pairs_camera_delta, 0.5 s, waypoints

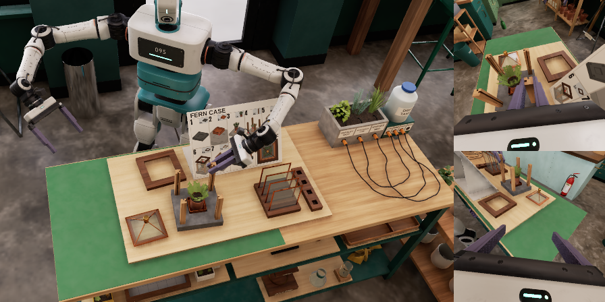R -632 -46 1820, 59 77 24, -53 60 -60, 128. L -61 68 1820, -82 49 30, -22 -75 62, 19. Base. Camera 1600, 11 -65 -75

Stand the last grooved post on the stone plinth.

R: position x=+0 y=+0 z=+0 | L: position x=-2 y=+9 z=+10 rotation rx=+0.1 ry=+0.0 rz=+0.0 grip=-19 | base forward=+0 left=+0 turn_left=+0.0
